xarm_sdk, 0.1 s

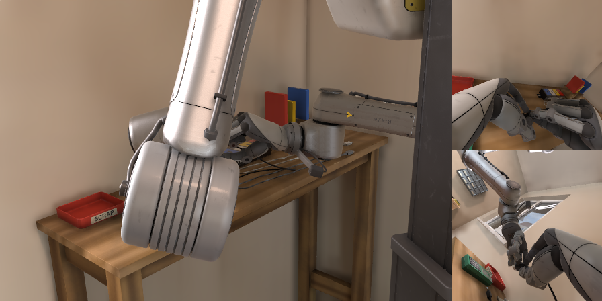R 408 244 109, 19 86 -47, -20 51 84, 0, tips 17 41 132, 18 58 133, 7 49 67, -11 47 60. L 403 258 102, 35 -76 -55, -87 -48 12, 3, tips 17 -37 122, 19 -64 123, 7 -48 70, -11 -45 63. Base. Camera -574 415 449, 93 -18 -31, -21 -98 -4
right.set_servo_cartesian([408.2, 243.7, 109.3, 119.5, 15.4, 176.1])
right.set_gripper_position(0)
right.move_thumb(17.1, 40.7, 132.4)
right.move_index(18.1, 58.2, 133.3)
right.move_middle(7.0, 48.9, 67.4)
right.move_ring(-10.9, 47.0, 60.1)
left.set_servo_cartesian([402.6, 258.0, 102.1, 167.8, -55.6, -50.8])
left.set_gripper_position(26)
left.move_thumb(17.4, -36.9, 122.5)
left.move_index(18.9, -64.5, 123.3)
left.move_middle(6.9, -47.9, 70.3)
left.move_ring(-11.2, -45.4, 62.5)
base.move(0.0, 0.0, 0.0)

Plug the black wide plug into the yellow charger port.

right.move_thumb(20.7, 72.0, 117.1)
right.move_index(24.1, 29.1, 116.3)
right.move_middle(7.0, 48.9, 67.3)
right.move_ring(-10.9, 47.1, 60.1)
left.set_gripper_position(64)
left.move_thumb(16.9, -32.3, 122.5)
left.move_index(18.4, -69.0, 123.3)
left.move_middle(6.9, -47.4, 74.3)
left.move_ring(-11.2, -44.4, 66.1)
base.move(0.0, -0.1, 0.0)
